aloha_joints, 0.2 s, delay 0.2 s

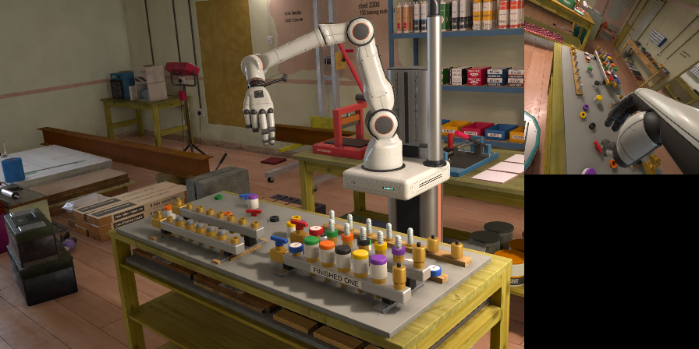R joints 49 5 104 9 94 -134, 443 -242 294, -2 0 -100, 67 74 -1, 28, tips 22 43 175, 33 92 177, 9 93 177, -14 57 93, -30 56 84. Torso joints 535. Base. Camera 1916 1269 742, -66 -70 -27, -71 70 -8
[0.848, 0.094, 1.811, 0.149, 1.645, -2.345, 0.21, 0.022, 0.043, 0.175, 0.033, 0.092, 0.177, 0.009, 0.093, 0.177, -0.014, 0.057, 0.093, -0.030, 0.056, 0.084, 0.535, 0.000, 0.000, 0.000]

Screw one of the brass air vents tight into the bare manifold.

[0.636, 0.146, 1.811, 0.205, 1.572, -2.340, 0.27, 0.021, 0.038, 0.177, 0.034, 0.095, 0.178, 0.009, 0.096, 0.178, -0.014, 0.057, 0.094, -0.030, 0.055, 0.085, 0.535, 0.000, 0.000, 0.000]
